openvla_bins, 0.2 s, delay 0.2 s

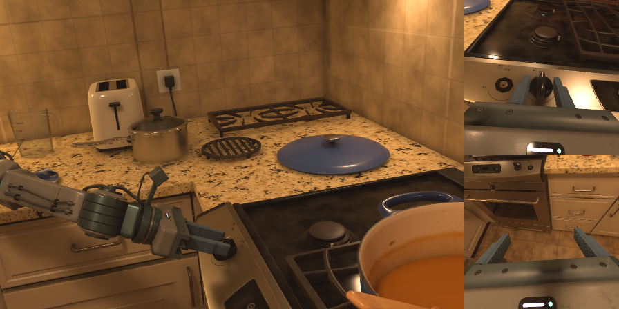R -308 302 77, 71 41 58, 47 33 -82, 110. L -23 157 838, 90 29 33, 24 30 -92, 40. Camera 459, -8 -94 -33

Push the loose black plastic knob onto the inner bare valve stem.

128 128 128 128 128 128 255 108 118 119 128 128 128 117
